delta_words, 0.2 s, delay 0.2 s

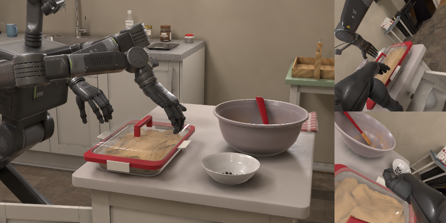R -8 456 1412, -5 100 6, 91 7 -42, 0, tips 62 87 73, 21 94 125, 4 93 125, -12 94 122, -30 104 102. L -252 481 1547, 26 96 -10, -65 25 71, 96, tips 15 12 123, 22 -106 124, 4 -106 125, -13 -107 121, -28 -105 102. Base. Camera 573, 0 28 96, 100 0 0

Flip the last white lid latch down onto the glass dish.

R right 21 down 52 away 17 tipnear 2 cw 1t501500501i500500500m500499500l500500500 L left 19 down 54 near 13 cw 2 tipright 2t500500500i499500500m500501500r500500500l500501501 B500500500
